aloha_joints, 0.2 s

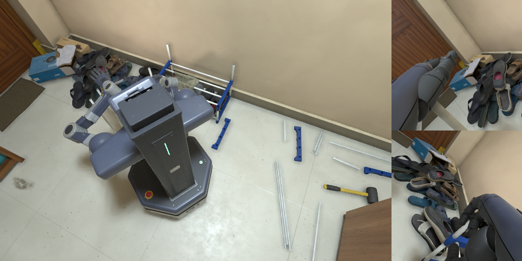R joints -24 17 41 106 22 -71 -36, 540 -200 349, 33 11 -94, 90 27 35, 18, tips 17 24 106, 17 70 108, 7 43 74, -10 40 66, -22 39 59. L joints 22 73 -77 97 11 -85 73, 612 67 497, 47 6 -88, -87 -12 -48, 28, tips 56 -104 75, 26 -141 101, 4 -153 102, -17 -145 97, -40 -123 85. Torso joints 18. Base. Camera -518 56 1586, 43 -22 -88, -54 -84 -5
[0.390, 1.270, -1.349, 1.689, 0.189, -1.485, 1.266, 0.30, 0.056, -0.104, 0.075, 0.026, -0.141, 0.101, 0.004, -0.153, 0.102, -0.017, -0.145, 0.097, -0.040, -0.123, 0.085, -0.422, 0.289, 0.723, 1.845, 0.381, -1.242, -0.623, 0.19, 0.017, 0.024, 0.106, 0.017, 0.070, 0.108, 0.007, 0.043, 0.074, -0.010, 0.040, 0.066, -0.022, 0.039, 0.059, 0.018, 0.000, 0.000, 0.000]

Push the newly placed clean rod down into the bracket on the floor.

[0.396, 1.226, -1.404, 1.661, 0.141, -1.443, 1.302, 0.30, 0.055, -0.104, 0.074, 0.026, -0.143, 0.097, 0.004, -0.153, 0.102, -0.017, -0.145, 0.097, -0.040, -0.123, 0.085, -0.420, 0.296, 0.722, 1.842, 0.376, -1.248, -0.622, 0.19, 0.017, 0.024, 0.106, 0.017, 0.071, 0.107, 0.007, 0.044, 0.074, -0.010, 0.040, 0.066, -0.021, 0.040, 0.059, 0.016, 0.000, 0.000, 0.000]
